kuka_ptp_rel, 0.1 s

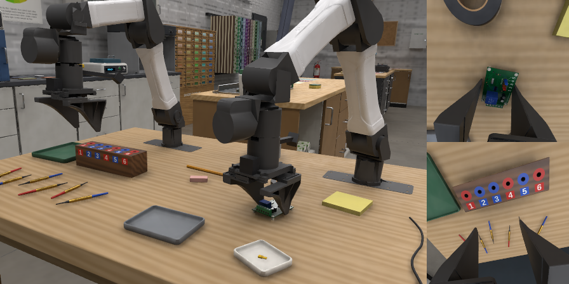R joints 1 22 78 78 90 2, 398 -293 121, 4 0 -100, 1 100 1, 75. L joints 22 23 103 55 90 11, 346 175 12, 0 1 -100, 20 98 1, 55. Camera 961 411 293, -83 -51 -24, -53 85 2

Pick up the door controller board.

L: PTP_REL {A1 0.01, A2 0.01, A3 0.00, A4 -0.04, A5 -0.10, A6 0.03}
L: GRIP(48.9)
